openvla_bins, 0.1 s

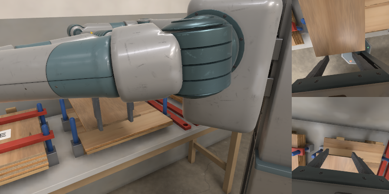R -307 -55 1007, 1 90 43, 87 -22 45, 96. L -100 84 674, 5 94 35, 87 -21 45, 97. Base. Camera 524, -2 -92 -39

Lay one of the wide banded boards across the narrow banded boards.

128 128 128 128 128 128 190 128 128 128 128 128 128 192 128 128 128
